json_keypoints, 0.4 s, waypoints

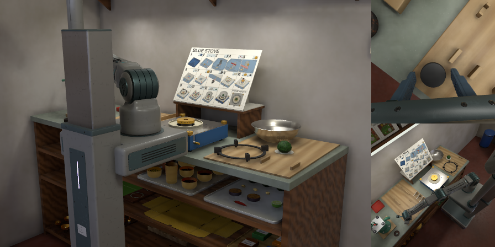R 342 698 32, 14 14 -98, 70 -71 0, 64. Base. Camera -896 -1044 508, 73 64 -23, 66 -75 0
{"arm": {"points": [325.0, 680.6, 149.1, 312.6, 727.7, 31.7, 371.7, 667.9, 31.5]}, "base": [0.0, 0.0, 0.000]}

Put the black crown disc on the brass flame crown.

{"arm": {"points": [325.2, 680.6, 147.0, 326.9, 713.7, 29.6, 357.9, 682.3, 29.5]}}
